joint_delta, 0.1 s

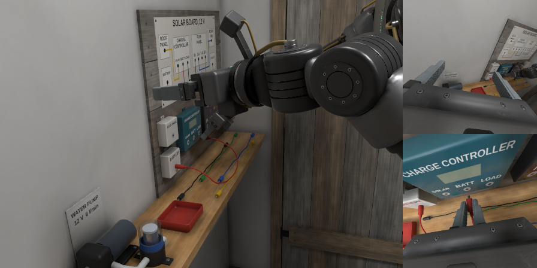R joints 55 27 -67 90 -49 -59 -67, 660 -167 148, 66 2 -75, 1 -100 -1, 14. L joints -15 50 52 136 -57 -2 -97, 448 430 447, 90 -41 -15, -41 -91 -1, 110. Torso joints 917. Base. Camera 210 959 553, 36 -88 -31, -93 -36 -6

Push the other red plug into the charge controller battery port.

R505495497485508507492486 L500500500499500500500500 B500500500
